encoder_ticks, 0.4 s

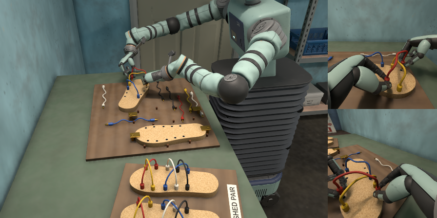R joints 73 33 -51 74 101 -55 44, 606 39 62, -32 58 -75, 89 45 -4, 1, tips 13 29 104, 13 48 105, 6 38 53. L joints 63 64 -64 124 35 -62 146, 542 98 61, 25 -68 -69, -94 -33 -2, 1, tips 13 -30 104, 13 -48 106, 5 -38 53. Torso joints 173. Base. Camera 593 1162 632, -10 -82 -56, -99 12 0
2876,2418,1472,2888,3195,1418,2549,1,13,29,104,13,48,105,6,38,53,2761,2772,1319,3454,2443,1348,3705,1,13,-30,104,13,-48,106,5,-38,53,173,0,0,2048

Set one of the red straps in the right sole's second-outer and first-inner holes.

2875,2406,1471,2861,3216,1405,2539,0,14,42,100,15,36,100,6,38,53,2739,2762,1321,3446,2410,1360,3709,0,14,-42,100,15,-36,101,5,-37,54,173,0,0,2048
